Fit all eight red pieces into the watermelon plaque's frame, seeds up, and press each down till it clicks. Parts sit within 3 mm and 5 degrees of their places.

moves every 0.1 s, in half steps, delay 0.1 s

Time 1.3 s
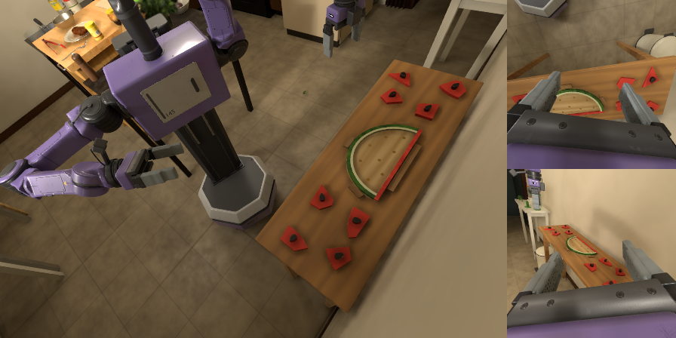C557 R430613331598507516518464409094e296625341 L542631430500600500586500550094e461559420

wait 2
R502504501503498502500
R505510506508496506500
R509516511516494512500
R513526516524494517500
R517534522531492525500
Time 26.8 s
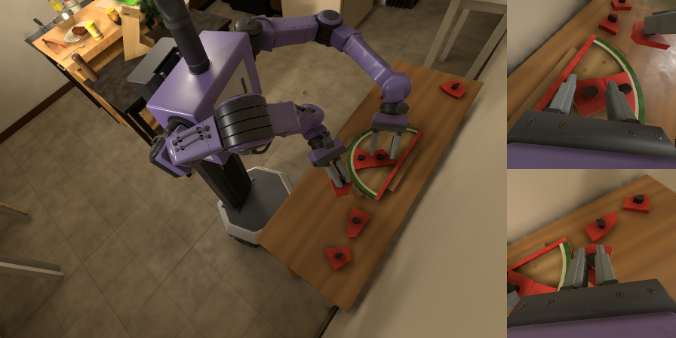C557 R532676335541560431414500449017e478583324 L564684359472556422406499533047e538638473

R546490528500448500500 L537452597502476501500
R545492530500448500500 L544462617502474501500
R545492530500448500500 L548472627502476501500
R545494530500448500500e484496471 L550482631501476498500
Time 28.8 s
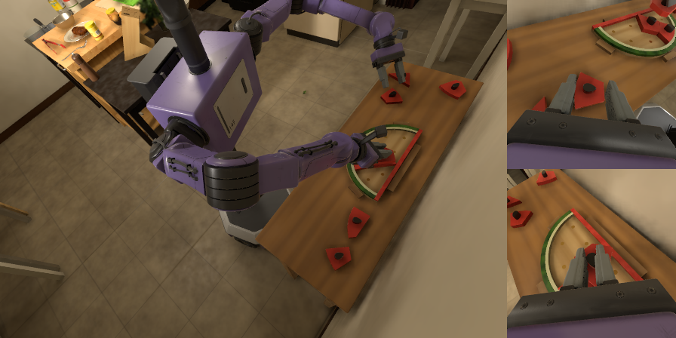C557 R566674358574560530538500407017e471592301 L592680430515559421402500481047e513627513

R534506529502450501500
R532508528502450501500
R530510526500448500500
R529512525500448500500
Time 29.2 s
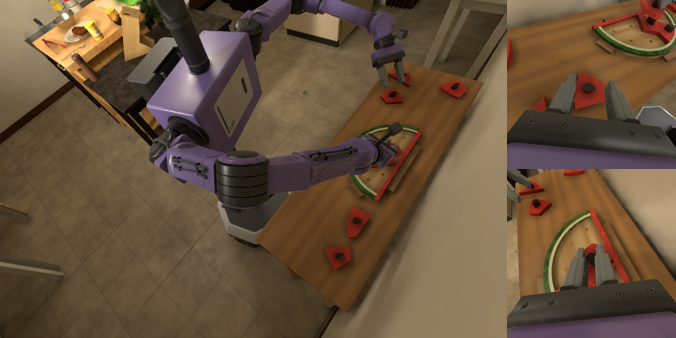C557 R571675363563560550562500421017e475596304 L592680430515559421402500481047e513627513

R529514525500448500500
R527518524500448500500e540572531
R524522522500450500500e541580536
R516524516500454500500e535578537
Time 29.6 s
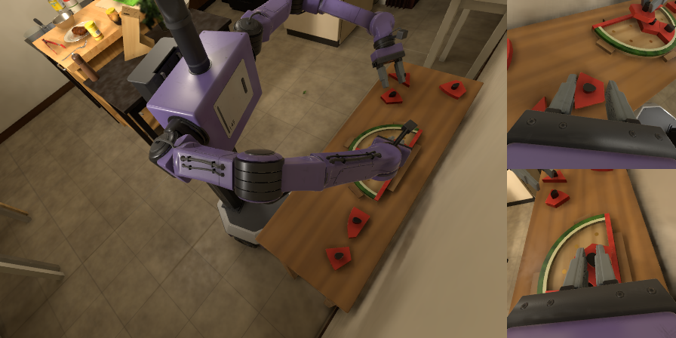C557 R576677367546560565582501442017e481604309 L592680430515559421402500481047e513627513

R507522510500460500500e527564538
R501514506501474498500
R498508503
hold
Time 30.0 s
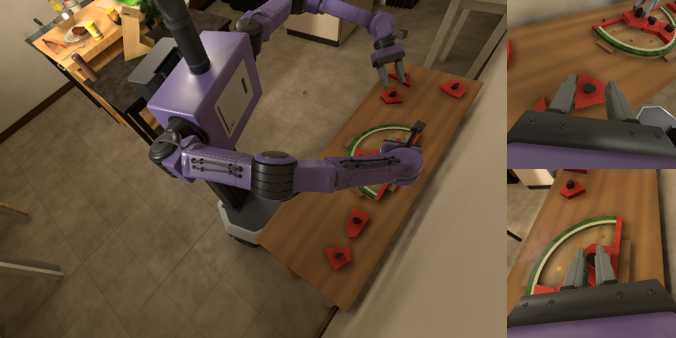C557 R578681369530560574593500463017e486615314 L592680430515559421402500481047e513628513

R499500502500498500500
hold
R500500500
hold
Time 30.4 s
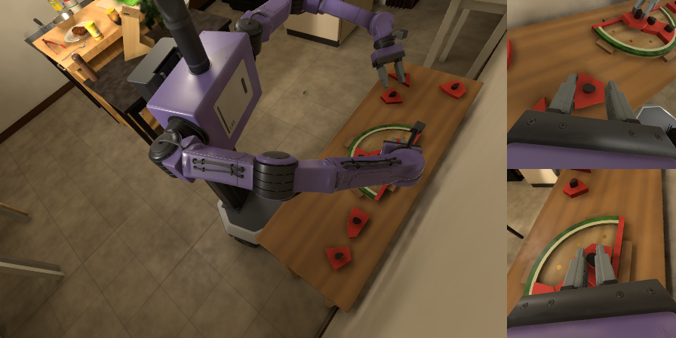C557 R578681370528560575594500465017e486616315 L592680430515559421402500481047e513628513

hold
hold
hold
R498498499
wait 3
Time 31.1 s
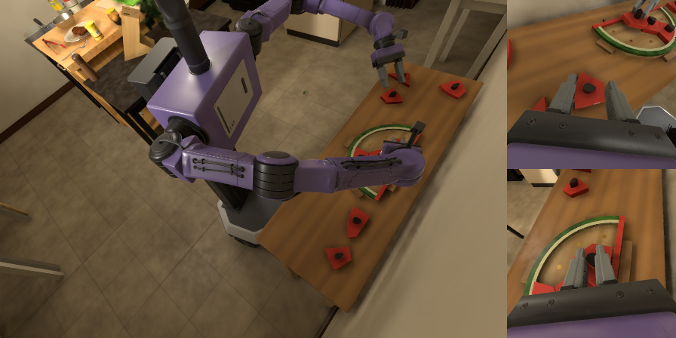C557 R578681369528560575594500465017e486616315 L592680430515559421402500481047e513628513

R503500500 L501516491
R504500501 L503530485
R504504501 L503540478
R504508501 L505540479
R500512500 L503532485
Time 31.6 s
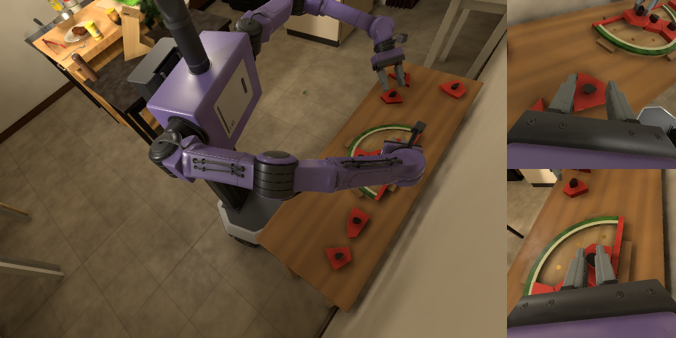C557 R579681369528560575594500465017e487616315 L593683428515559421402500482047e514629512

R497512500 L501522488
R497510500
R498512499 L500506497500498500460
R500512497 L500502500500498500460
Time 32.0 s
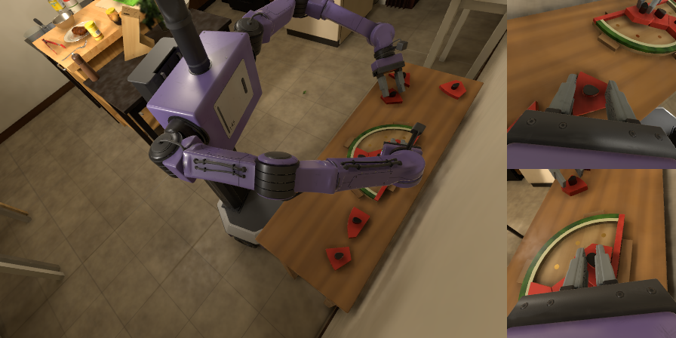C557 R579683370528560575594500465017e487617315 L593688426515559421402500482047e516630510

R500512497 L500500500500500500473
hold
hold
hold
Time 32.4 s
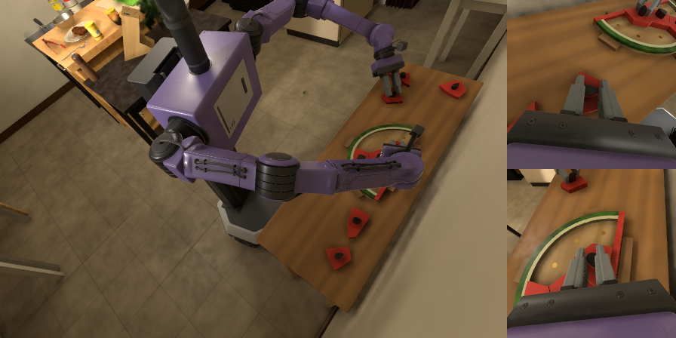C557 R579685369528560575594500465017e487619316 L593688426515559421402499481024e516630510

R500500500
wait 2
R500510500 L501488498500488500500
R500520500 L502476497500478500500
R500526500 L503464490500468500500
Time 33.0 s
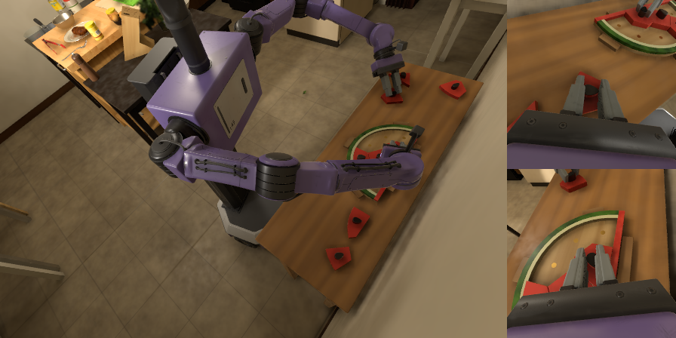C557 R579685369528560575594500465017e487619316 L593687426517559421402499479024e516630510

R500534500 L500458483500466500500
L500460473500466500500
R502530501 L497464466500466500500
R500514500 L496468460500464500500
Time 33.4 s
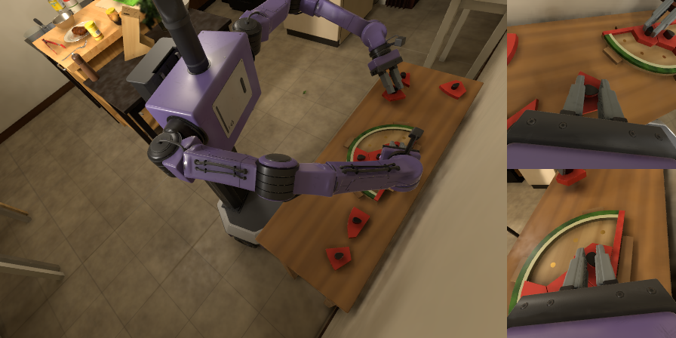C557 R579686369529558576594500465017e487621316 L593681423531560426408500461024e512627513

R500502500 L494474457500464500500
R500496500 L492476453497464500500
R500496500496500502523 L489480453497466500500
R500494500 L486480454498464499500
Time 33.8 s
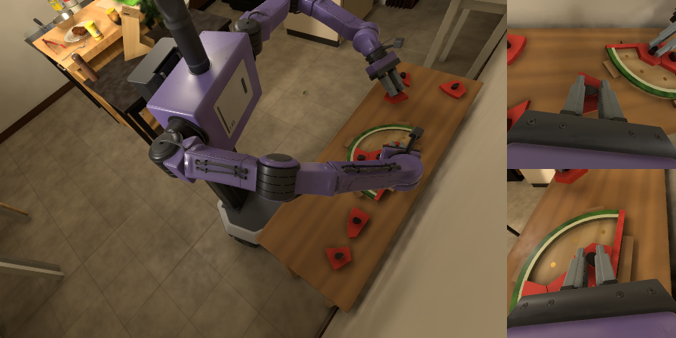C557 R579686369528559576594500465018e487620316 L591677417545560434417500444024e511626514

R498488499500502500500 L484482454498464499500
R494474488500516500500 L486486454498464499500
R485458472500532500500 L486488454498464499500e530514475
R467450450500544500500 L486490454498464499500e537520465
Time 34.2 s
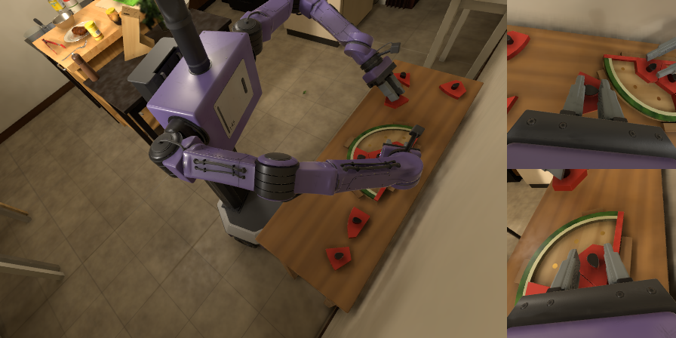C557 R578684369531560574592500461040e487618315 L589675409556560443429499430024e514626512

R451452431500550500500 L484492454498464499500
R436460418500552500500 L484494454498462499500
R431470410500552500500 L484496454498462499500
R428480408500550500500 L484498454500464500500
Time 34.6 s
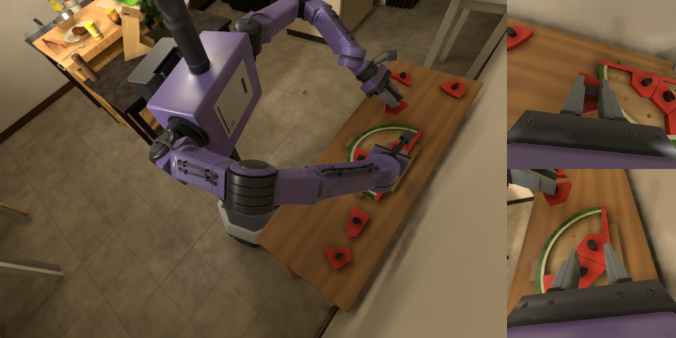C557 R571676358550560563578500438040e477602302 L586674402566559455444499417024e520629506

R428486408500550500500 L484500454500464500500
R427492406500550500500 L484502454500464500500
R425496405502552501500 L482506456501464498500
R426500404500552503500 L482508456501464498500
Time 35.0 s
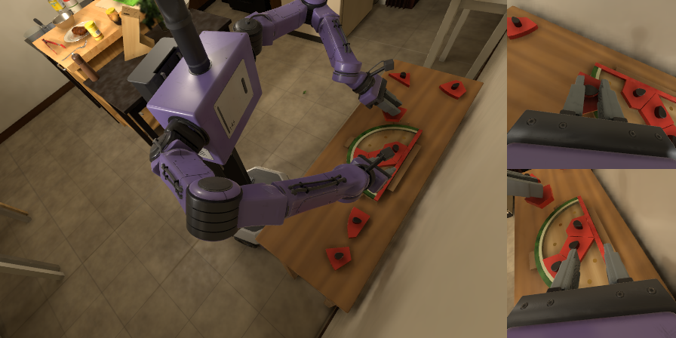C557 R560674343566559546558500418040e462595290 L584674395574559469462499408024e528632496

R426504404500552503500 L481510455500464500500
R426506404499552502500e412498458 L480512456500464500500
R424510402500552500500e413504460 L481514457500466500500
R424516402500552500500e416514463 L482520460500466500500
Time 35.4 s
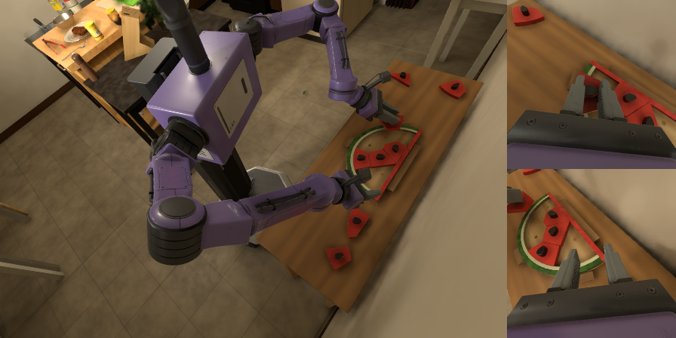C557 R548674328576560526532500405040e447593282 L581675388579559484481499402024e536633482

R427522406500552500500e422524465 L482526463500466500500
R439530420499548502500 L487528474500468500500e515510420
R455532439499540502500 L492526484500472500500
R475526463499528502500 L495520494500480500500
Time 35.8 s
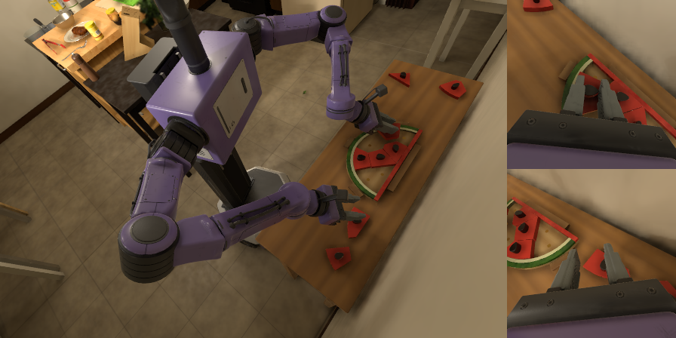C557 R537677313580559505505501400040e434596276 L578679382581559498499499400024e540633467

R488516482
hold
hold
hold
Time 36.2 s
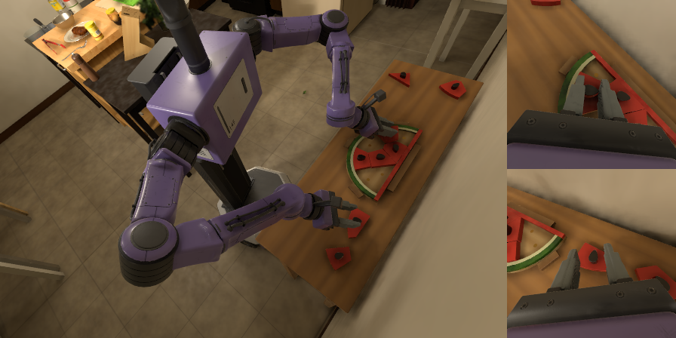C557 R534680310580560497496500400040e432599275 L578681382580559504505499400024e540634462

R500500500
hold
hold
R502500501
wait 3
R507516500 L499500504
R514530500500502500500 L498502506
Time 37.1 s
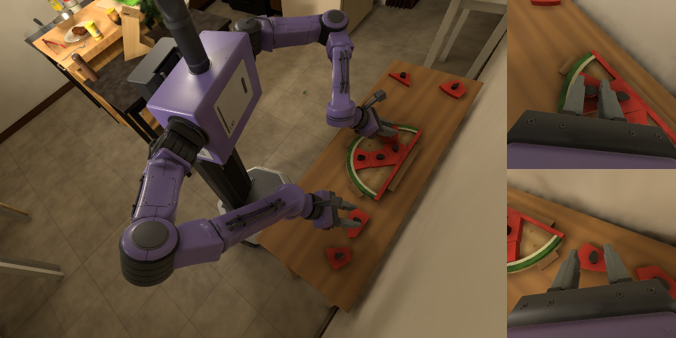C557 R534680310580560497496500400040e433599275 L578681382580559504505499400024e540634462

R520540499 L498506506
R520540499500504500500 L499510502
R516532499 L500512500
R510522500 L500510497
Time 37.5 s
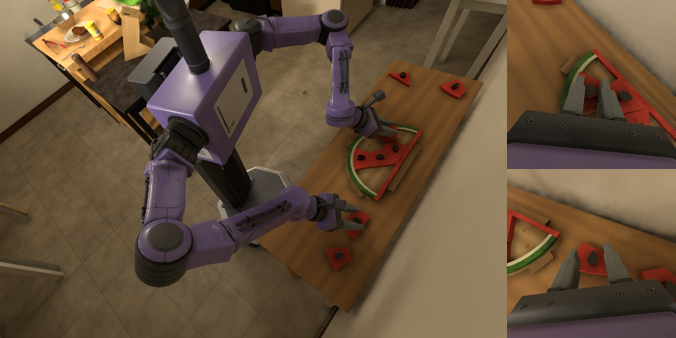C557 R537686310580560496495500400040e437602275 L578682382580559504505499400024e540635463

L500510497
R502506501500500500460 L498512499
R500502500 L500514500
L500512500
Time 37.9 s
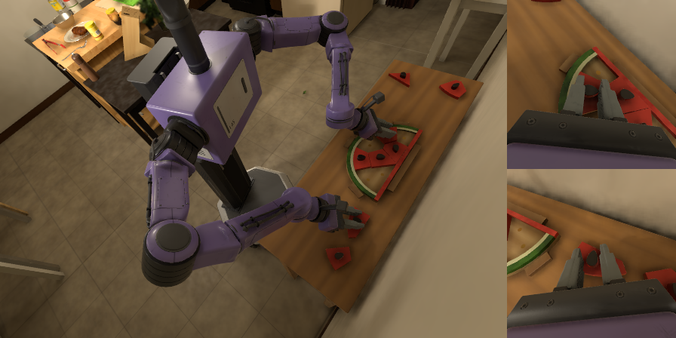C557 R538688310580560495494500400017e439604275 L578684382581559504505499400024e540635462

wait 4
L500500500
hold
hold
R500488503500492500500 L500510500
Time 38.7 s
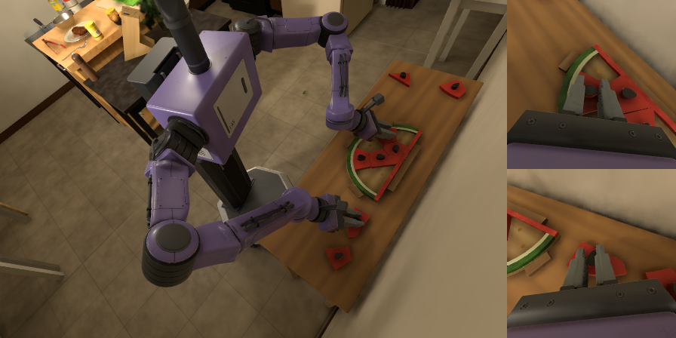C557 R538688310580560495494500400017e439604275 L578685382580559504505499400024e540636462

R501476506500484500500 L502520501
R505464511500478500500 L503528500
R508460516500476500500 L503534500
R514458522500474500500 L503534500
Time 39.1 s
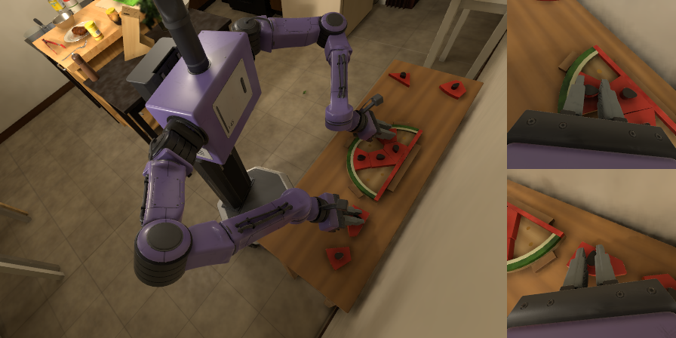C557 R538684311580560502502500400017e437602275 L578686382582558504505499400025e540636462

R519460528500474500500 L503528500
R521466532500474500500 L503514500
R523470536502474501500 L500502500
R524476542502474501500 L500498500
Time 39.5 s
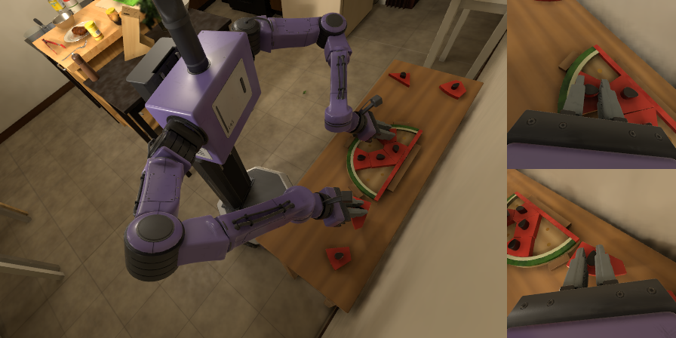C557 R540678316579560513516500401017e436597276 L578686382582557504506499400024e540637462

R524478546500474500500 L500496500499502504523
R523482548500474500500 L500492500
R523484548500476500500 L502488501
R521490549500476500500 L516472512500498500500
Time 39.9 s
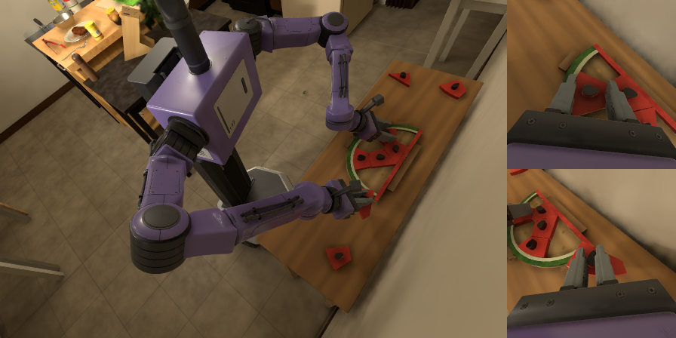C557 R544674323576560524530500405017e440593279 L578685382581559503505499400047e540636462

R521494549500474500500 L534456524
R521498549500474500500 L564448545500496497500
R521502549500474500500 L587452561500496497492
R520506551500474500500 L607460573
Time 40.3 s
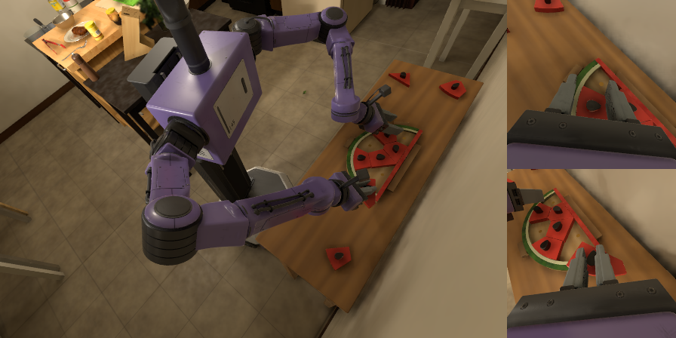C557 R548674330572560534543500410017e445592282 L584679386581559505506499400045e540634466

R521508549500474500500 L615472579501496498500e486502558
R520514548500474500500 L617480580501496498500
R519518545500474500500 L616488582501496498500
R517524542500476500500 L618492583500496497500
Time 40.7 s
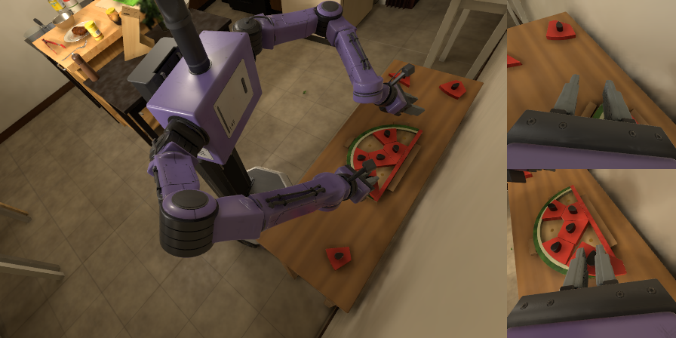C557 R551675338566560544555500417017e452593284 L602675398581558507508500400039e538633475

R513530536500476500500 L618496583500496497500
R510530527500478500500 L618502583500496497500
R504528518501480498500 L616506582
R501518508501486498500 L617514580500496497500
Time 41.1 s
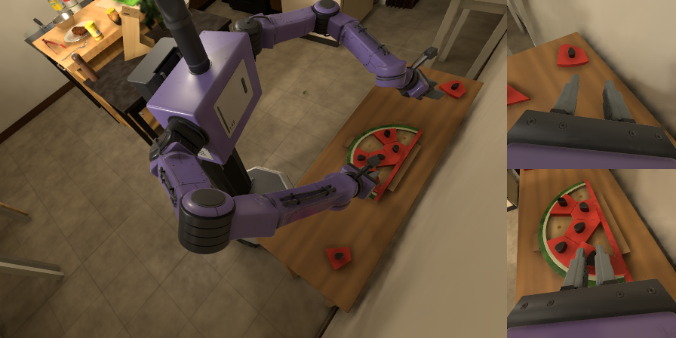C557 R553680344560560552566500425017e458597286 L621674411582557509511500401039e536633480

L612520577
L593528566500496497500
L569530549e503522482
L541524529501498498500
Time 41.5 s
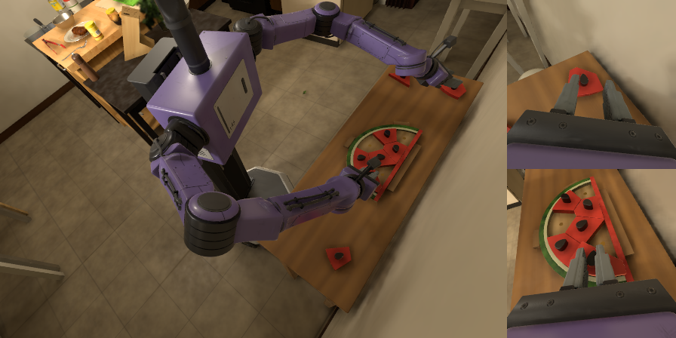C557 R553681345558560555569500428017e459600286 L638677423582556510513499401039e537635479

hold
hold
L500502500
hold
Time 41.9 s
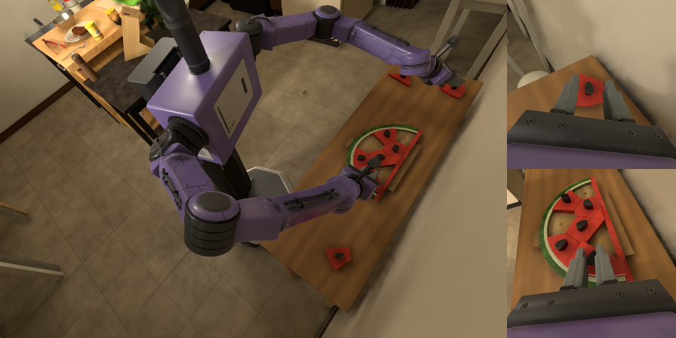C557 R553681345558560555569500428017e459600286 L642680426582556511514500401039e537637477

hold
R500506500 L510522503
R500510500 L520542502
R502512501 L525550503
R502512504 L522542501
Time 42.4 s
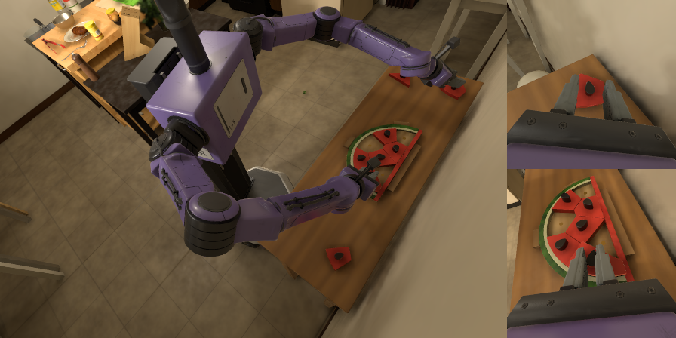C557 R553682345558560555569500428017e459600286 L643682426582556511514500401039e537638476

R502512504 L512526501
R500512503 L504512501500500500461
R498510499
R498512499 L500500500
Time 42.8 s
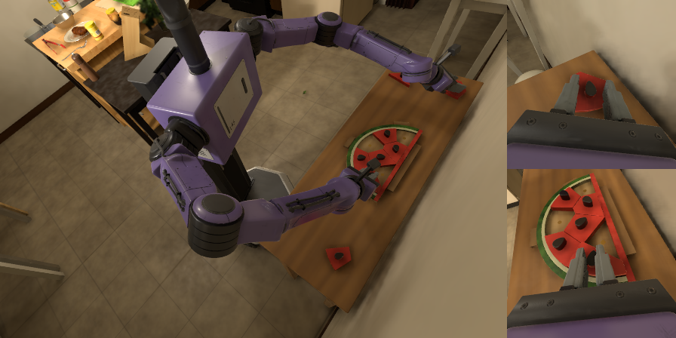C557 R554684345558560555569500428017e460602286 L646688426582556511514500401038e537640472

hold
hold
hold
hold
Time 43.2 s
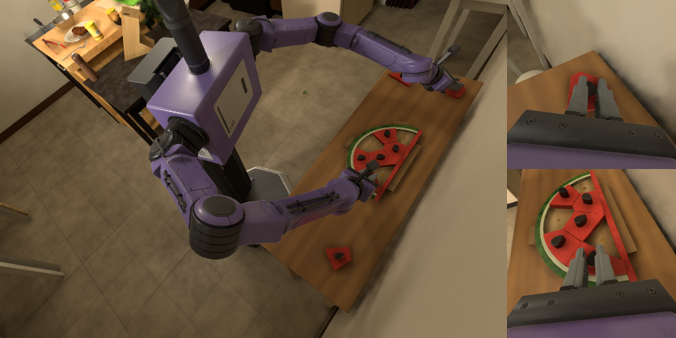C557 R554685345558560555569500428017e460603285 L646688426582556511514500401017e537640472

hold
R500510500 L493482493500512500500
R500520500 L482462485500524500500
R503528500 L462446471501534498500
R503534500 L443448460500538500500
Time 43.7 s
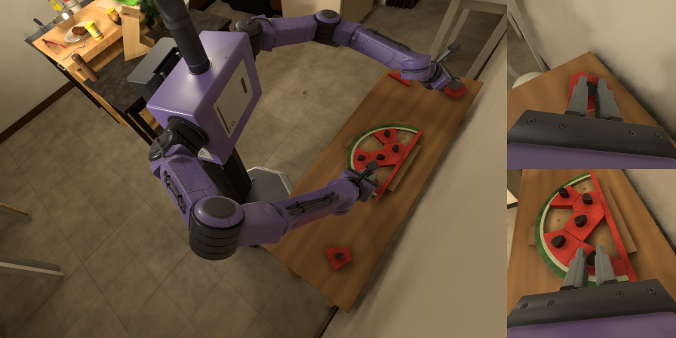C557 R554685345558559556569500428017e460604285 L644684425583556506507500400017e537639475

R503534500 L431458449500540500500
R503530500 L424468444499540502500
R503516500 L421476442499538502500
R500504500 L418482439499538502500
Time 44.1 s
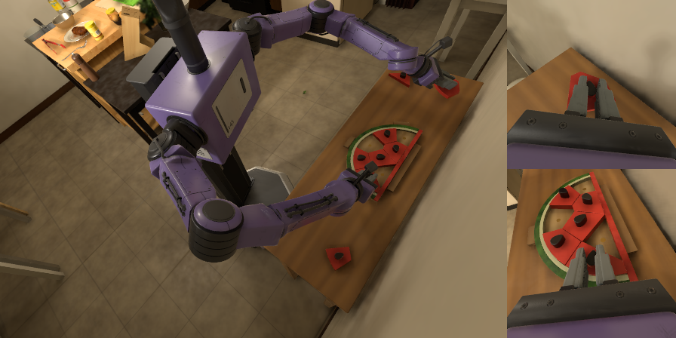C557 R554686345559558556569499428017e460606284 L633677418583555488486500401017e534636485

R500500500 L415488440500538500500e477494543
R500498500498500503523 L412488440500540500500e477496540
R500494500 L408490440500540500500e479498534
R497490498 L407490441500540500500
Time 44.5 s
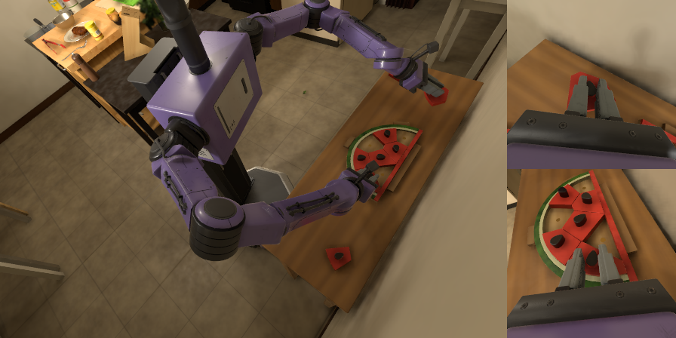C557 R554686345558559555569500428039e460604285 L619675408578555471466500406017e530634493

R490470483500502500500 L405494440499538502500
R478452462500506500500 L407496441499538502500
R459444429501508498500 L405498440500540503500
R442446402501510498500 L404498442500540500500
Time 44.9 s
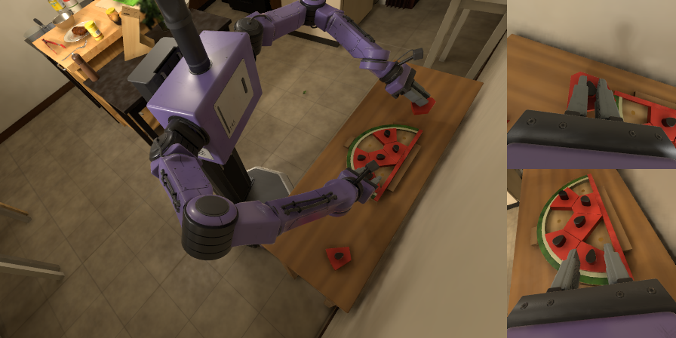C557 R552681342559560554568500426040e458601284 L605674399570555455447499415017e527634497

R430460382503508500500e388476457 L402500441500540500500
R424472372503508500500e380486459 L404504442500538500500
R423484370503508500500e383500464 L404508442500538500500
R422492371501508498500e386506471 L406510443500540500500
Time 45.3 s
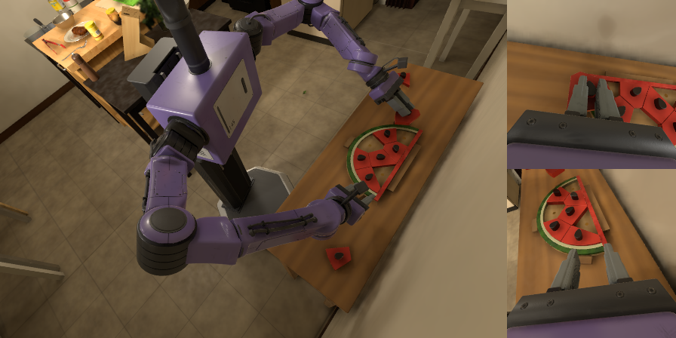C557 R541675323562559552564500423040e441596278 L589673390559555442430500429017e526633500

R420498370501508498500e393512478 L404512445500540500500
R420504370501508498500e397518483 L403514446499540502500
R420514370503510500500e403526488 L403520446499538502500
R425522374502510501500e414534490 L409524448500538500500
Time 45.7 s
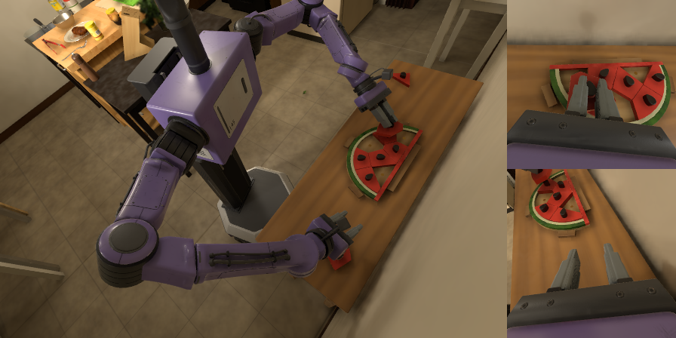C557 R529674303566557549560499420040e423597274 L574675382545555430416500445017e525633500

R437532394502508501500e433536491 L425530457500536500500
R453536420500506500500e456534493 L446532469500530500500
R470530452 L470524484500520500500
hold
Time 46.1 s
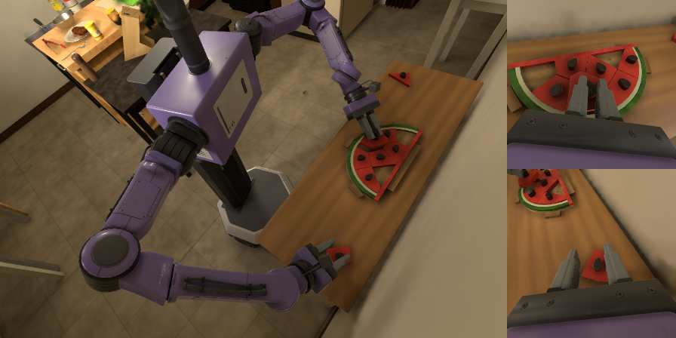C557 R519678286568557547556500417040e411602273 L562680375532555423408500462017e526634498

L496504499
hold
hold
hold
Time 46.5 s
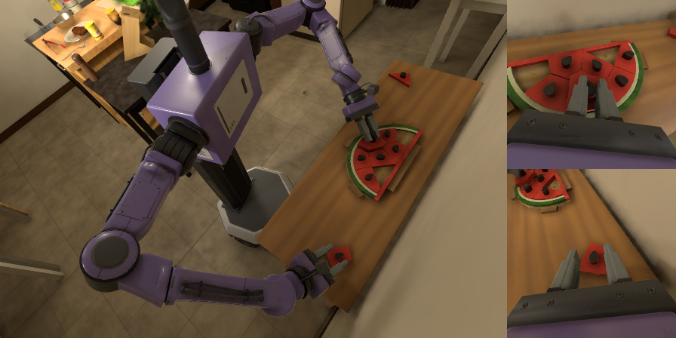C557 R518680285568557546556500417040e410604273 L561681374530555422407500464017e527634498

R510522507 L500506500
R518542513500502500500 L500512500
R521552515 L500514500500502503500
R517544510 L501512498
R511526505 L501510498
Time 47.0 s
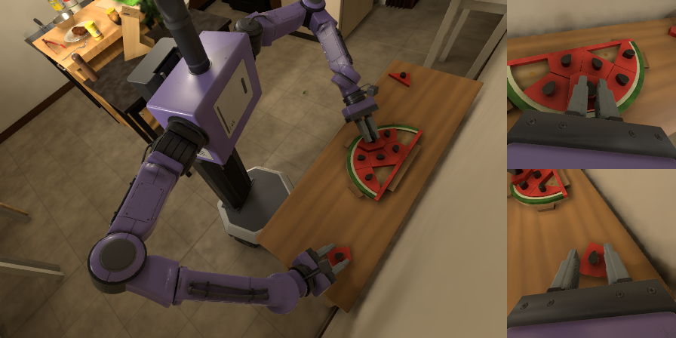C557 R520685286568557546556500417040e413606272 L561682374529556422407500464017e527635497

R505512503500500500460 L500510500500500500500
L497512500
L499512502
L500508500
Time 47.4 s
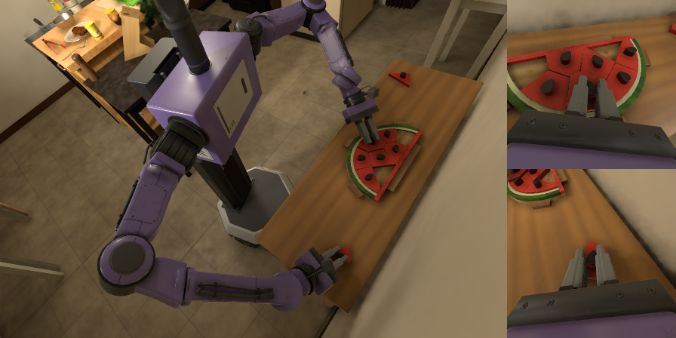C557 R521688287568557546555500417017e415608271 L561684374528556422406499465017e527635497

hold
L500502500
hold
hold
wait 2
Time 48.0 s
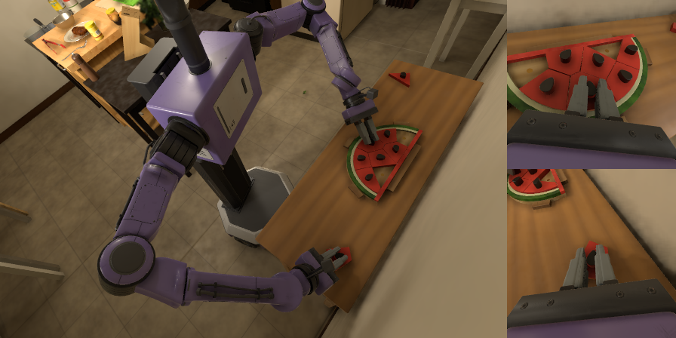C557 R521688287569557546555500417017e415608271 L561685374529556422406499465017e527636497

R503492500500516500500 L500512500
R505482496500532500500 L501522498
R510472500500546500500 L501530498
R513470502500552500500 L503536500
R519472508500554500500 L503536500
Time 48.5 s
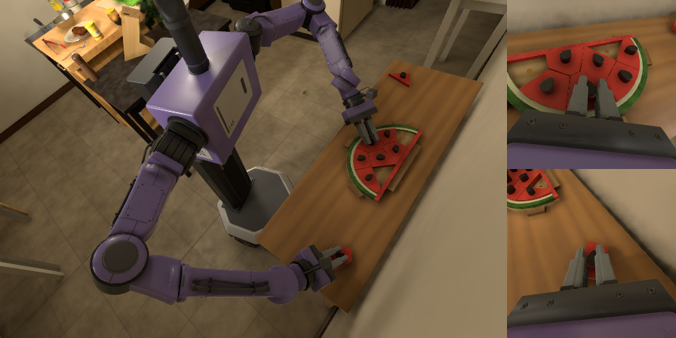C557 R521685287574557536544500410017e412607272 L561685374529554421406500465017e527636497

R522476511500554500500 L503530500
R525480513500552500500 L503516500
R526484516500552500500 L500504500
R526486518500552500500 L500498500
